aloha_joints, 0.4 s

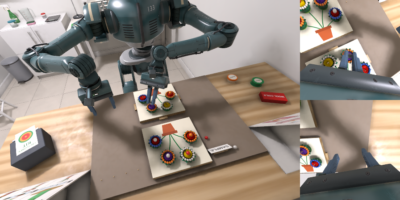R joints 80 51 -74 103 -94 99 40, 462 -241 126, 0 0 -100, 18 -98 0, 70. L joints 82 22 -91 112 -125 70 57, 453 -41 94, 43 -33 -84, -61 -79 0, 12. Torso joints 363. Base. Camera 875 -102 568, -67 9 -74, 23 97 -9
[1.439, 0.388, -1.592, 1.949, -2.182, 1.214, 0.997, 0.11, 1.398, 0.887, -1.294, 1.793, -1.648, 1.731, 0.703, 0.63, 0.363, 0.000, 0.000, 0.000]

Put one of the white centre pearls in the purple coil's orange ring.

[1.406, 0.387, -1.610, 1.939, -2.222, 1.193, 1.006, 0.00, 1.398, 0.888, -1.294, 1.793, -1.647, 1.731, 0.702, 0.63, 0.363, 0.000, 0.000, 0.000]
